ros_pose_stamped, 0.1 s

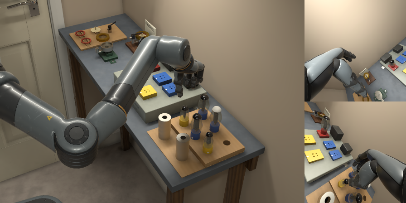R 640 -208 136, 0 1 -100, 83 55 0, 42, tips 17 17 123, 26 75 125, 6 76 125, -13 40 66. L 576 230 398, 0 0 -100, -100 0 0, 96, tips 17 13 122, 29 -106 123, 6 -107 125, -18 -107 121. Camera 171 -1111 898, 29 72 -63, 93 -37 0
right_pose: {position: {x: 0.6396, y: -0.2081, z: 0.1361}, orientation: {x: -0.474, y: -0.881, z: -0.004, w: 0.005}}
right_gripper: {position: 0.0416}
right_thumb: {thumb_x: 0.0165, thumb_y: 0.0175, thumb_z: 0.1234}
right_index: {index_x: 0.0261, index_y: 0.0753, index_z: 0.1248}
right_middle: {middle_x: 0.0056, middle_y: 0.0758, middle_z: 0.1249}
right_ring: {ring_x: -0.0131, ring_y: 0.0403, ring_z: 0.0665}
left_pose: {position: {x: 0.5757, y: 0.2302, z: 0.3983}, orientation: {x: 0.707, y: -0.707, z: 0.000, w: 0.000}}
left_gripper: {position: 0.0960}
left_thumb: {thumb_x: 0.0169, thumb_y: 0.0126, thumb_z: 0.1220}
left_index: {index_x: 0.0291, index_y: -0.1060, index_z: 0.1235}
left_middle: {middle_x: 0.0056, middle_y: -0.1069, middle_z: 0.1246}
left_ring: {ring_x: -0.0180, ring_y: -0.1070, ring_z: 0.1210}

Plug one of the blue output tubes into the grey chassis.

right_pose: {position: {x: 0.6406, y: -0.2552, z: 0.1290}, orientation: {x: -0.444, y: -0.896, z: -0.004, w: 0.007}}
right_gripper: {position: 0.0413}
right_thumb: {thumb_x: 0.0166, thumb_y: 0.0169, thumb_z: 0.1234}
right_index: {index_x: 0.0262, index_y: 0.0751, index_z: 0.1248}
right_middle: {middle_x: 0.0056, middle_y: 0.0763, middle_z: 0.1249}
right_ring: {ring_x: -0.0132, ring_y: 0.0402, ring_z: 0.0666}
left_pose: {position: {x: 0.5757, y: 0.2300, z: 0.3983}, orientation: {x: 0.707, y: -0.707, z: 0.000, w: 0.000}}
